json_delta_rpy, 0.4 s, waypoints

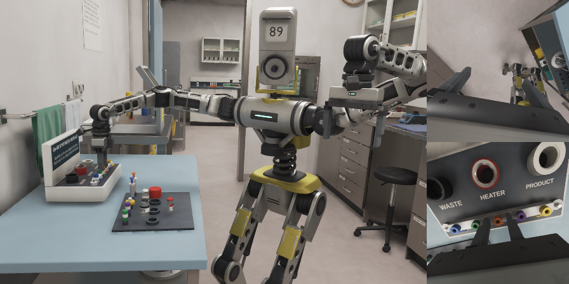R 504 -467 891, 0 0 -100, -69 -72 0, 34. L 325 396 1119, 0 0 -100, 0 -100 0, 110. Base. Camera 1135 682 1268, -72 -66 -21, -68 74 3

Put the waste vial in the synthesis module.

{"right": {"position": {"x": 0.5, "y": 3.5, "z": 25.1}, "rotation": {"roll": -0.1, "pitch": 0.1, "yaw": 0.0}}, "left": {"position": {"x": -0.1, "y": 0.2, "z": 0.2}}, "base": {"forward": 0.1, "left": 0.1, "turn_left": 0.0}}
